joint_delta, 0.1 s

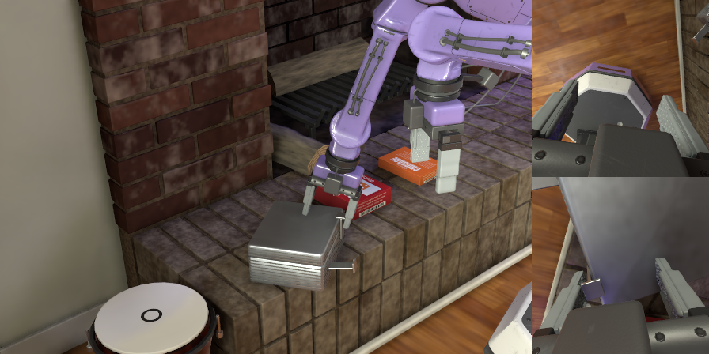R joints 122 9 -11 103 12 -7 -82, 493 -378 92, 20 -11 -97, 85 -48 23, 79. L joints 123 16 73 98 92 96 -134, 421 -16 372, 0 0 -100, 0 -100 0, 94. Torso joints 325. Camera 850 971 933, -15 -87 -47, -98 20 -5

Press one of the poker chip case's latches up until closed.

R492507505496500491500515 L498494498490501503494500 T499
